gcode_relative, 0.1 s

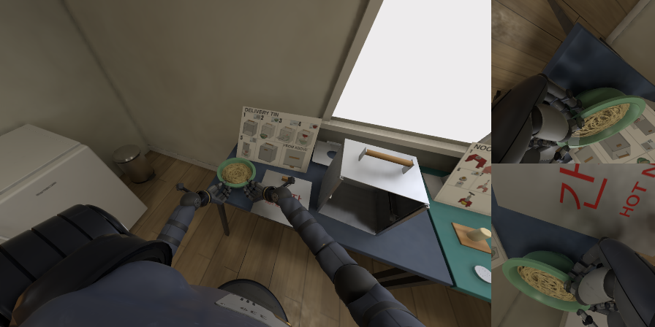R 545 214 78, 36 93 -7, -2 -7 -100, 0, tips 15 40 124, 17 54 125, 5 54 125, -13 54 122, -27 51 109. L 486 318 77, 98 -19 -7, 7 -2 100, 0, tips 17 -38 124, 27 -52 125, 3 -52 124, -13 -52 122, -27 -50 109. Base. Head 25 48. Camera 122 34 734, 60 28 -75, 43 -90 0

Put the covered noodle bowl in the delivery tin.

T1 G91 G1 X-0.4 Y-0.1 Z12.3 A2.2 B-2.3 C0.0 S0.0
T2 G91 G1 X-0.8 Y0.8 Z11.9 A0.3 B-2.6 C-0.1 S0.0
